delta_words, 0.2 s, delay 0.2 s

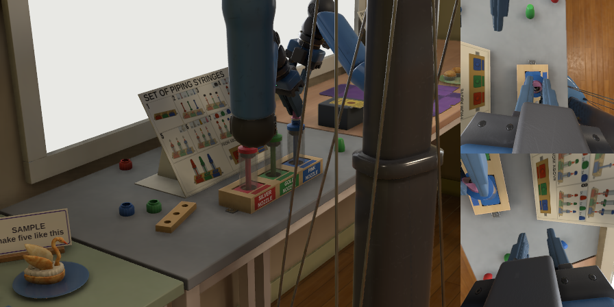R 155 477 1932, -35 93 8, -79 -34 51, 34. L 155 509 1813, 38 87 33, 67 0 -75, 16. Base. Camera 1554, -1 33 95, 100 3 0

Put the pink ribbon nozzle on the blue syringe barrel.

R right 0 L down 1 open 18 B500500500
